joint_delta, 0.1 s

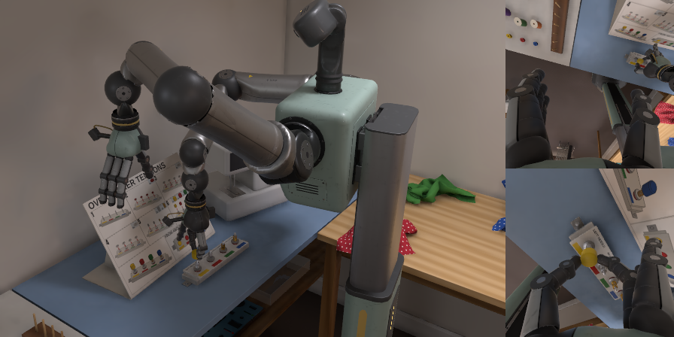R joints 91 -3 -114 99 -66 -3 -130, 396 68 92, 0 0 -100, 77 -63 0, 21, tips 0 -21 145, 23 87 141, 0 18 146, -23 81 144. L joints 162 53 -141 122 -83 38 -128, 409 341 429, 0 0 -100, 0 -100 0, 126, tips 0 76 145, 23 -74 147, 0 -74 147, -23 -74 147. Torso joints 810. Base. Camera -324 1325 1047, 36 -83 -43, -91 -41 2

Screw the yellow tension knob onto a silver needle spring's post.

R500500500500500500500485t500508497i500502499m500486495r500497501 B500500500
